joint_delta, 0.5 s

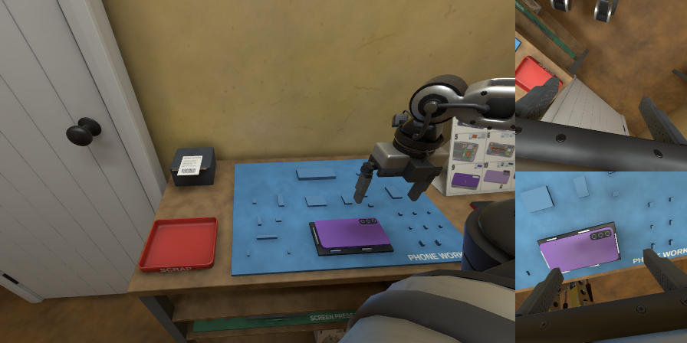R joints 66 119 -74 128 -85 79 43, 221 -461 141, 0 -1 -100, -53 -85 0, 110. L joints 115 47 -80 124 -59 102 -97, 300 150 305, 0 0 -100, 0 100 0, 110. Torso joints 413. Base. Head -35 39. Camera 110 -49 477, 63 -44 -64, -57 -82 0

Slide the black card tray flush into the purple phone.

done
